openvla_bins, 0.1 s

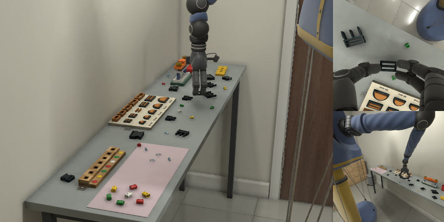R 126 -75 2125, -1 94 35, 9 34 -94, 34, tips 0 -30 159, 15 27 160, -15 27 160. Base. Camera 722, 1 -94 -35

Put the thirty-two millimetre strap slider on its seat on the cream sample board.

115 127 121 128 134 130 33 128 128 128 128 128 128 128 128 128 128 128 128
